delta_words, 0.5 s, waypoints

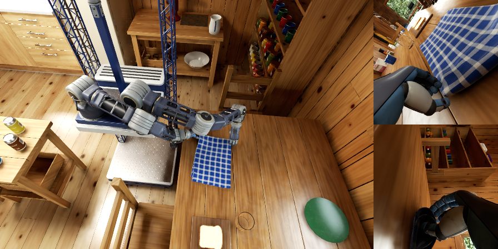R 130 1086 699, 72 68 -13, 53 -42 74, 24, tips 13 21 104, 18 58 105, 3 57 105, -10 57 102. L 317 1087 664, 0 100 0, 9 0 100, 22, tips 13 -21 104, 17 -57 105, 3 -55 105, -10 -57 102. Camera 1116, 2 81 59, 100 -2 0

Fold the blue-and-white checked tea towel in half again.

R left 7 near 1 tipaway 2 ccw 2 close 2t500501500i500499500m500499500r499500500 L right 1 up 12 away 1 close 1t500500500i500501500m500499500r500499500
